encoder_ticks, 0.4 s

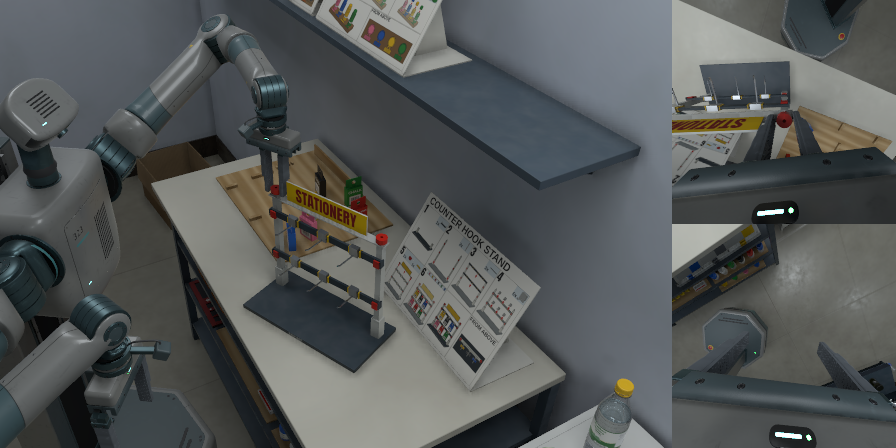R joints 102 83 -78 137 -71 105 -123, 353 -409 1014, 0 0 -100, 0 -100 0, 128. L joints 134 49 -115 118 -61 86 127, 486 260 1086, 0 0 -100, -91 42 0, 34. Torso joints 636. Base. Camera 800 -1083 1999, -10 80 -60, 99 12 0
3210,2995,1164,3611,1244,3244,648,128,3575,2608,735,3392,1351,3026,3489,34,636,0,0,2048

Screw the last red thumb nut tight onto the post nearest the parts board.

3209,2995,1164,3611,1243,3244,648,128,3580,2606,727,3391,1354,3023,3525,14,636,0,0,2048
